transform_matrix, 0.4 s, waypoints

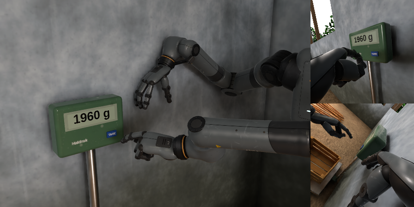R 384 -497 796, 0 0 -100, 100 0 0, 96, tips 17 -13 122, 29 106 123, 6 107 125, -18 107 121. L 556 -347 699, 5 -73 -68, -74 43 -52, 0, tips 36 -78 94, 30 -110 120, 6 -40 65, -13 -37 59. Camera 986 309 1055, -58 -78 -25, -80 60 -2
right matrix: 0.000 1.000 0.000 0.384 1.000 0.000 0.000 -0.497 0.000 0.000 -1.000 0.796; gripper: 0.096; thumb: 0.017 -0.013 0.122; index: 0.029 0.106 0.123; middle: 0.006 0.107 0.125; ring: -0.018 0.107 0.121
left matrix: -0.668 -0.742 0.054 0.556 -0.534 0.428 -0.729 -0.347 0.517 -0.516 -0.683 0.699; gripper: 0.000; thumb: 0.036 -0.078 0.094; index: 0.030 -0.110 0.120; middle: 0.006 -0.040 0.065; ring: -0.013 -0.037 0.059

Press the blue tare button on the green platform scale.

right matrix: 0.000 1.000 0.000 0.384 1.000 0.000 0.000 -0.497 0.000 0.000 -1.000 0.797
left matrix: -0.673 -0.737 0.062 0.558 -0.530 0.421 -0.736 -0.351 0.517 -0.528 -0.674 0.697; thumb: 0.036 -0.077 0.094; index: 0.029 -0.110 0.120
